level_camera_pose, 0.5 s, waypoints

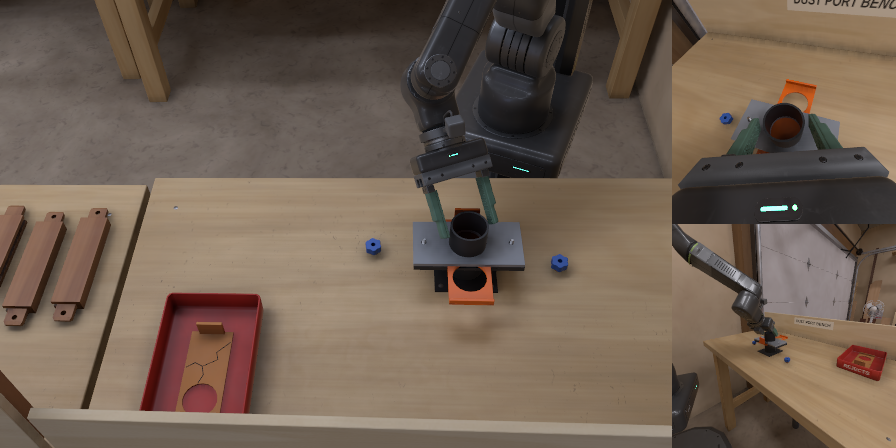R 151 866 694, 24 64 -73, -95 0 -31, 69. Base. Camera 972, -5 78 63, 100 6 0
R538716424524564427405500469069 B500500500

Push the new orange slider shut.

R540718441527564428406500465069
